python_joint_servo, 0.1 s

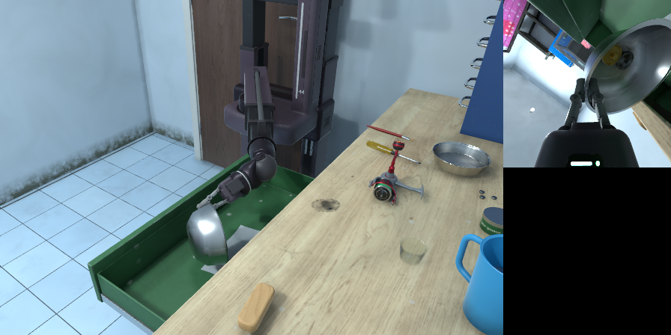R joints -37 89 82 -73 -55 37, 755 333 795, 93 -28 -24, 6 74 -67, 4. Torso joints 341. Camera 1321 876 1395, -69 -49 -53, -58 82 0
arm.servo_j([-0.637, 0.089, 0.082, -1.276, -0.952, 0.640])
arm.gripper.move(0.004)
torso.move(0.341)

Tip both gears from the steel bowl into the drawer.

arm.servo_j([-0.657, 0.090, 0.083, -1.344, -0.984, 0.592])
arm.gripper.move(0.000)
